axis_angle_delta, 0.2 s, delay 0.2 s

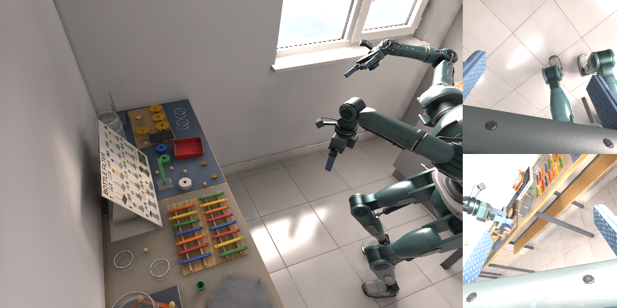R 382 -369 371, 71 64 -28, 31 -65 -69, 110. L 540 109 270, 0 0 -100, -50 -87 0, 110. Base. Camera 866 869 979, 4 -72 -69, -100 -8 2

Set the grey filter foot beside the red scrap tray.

right position: 0.1 0.0 0.0
left position: 0.1 0.0 0.0; rotation: 0.28 0.96 0.05 0.1
base: 6.6 -2.5 2.1
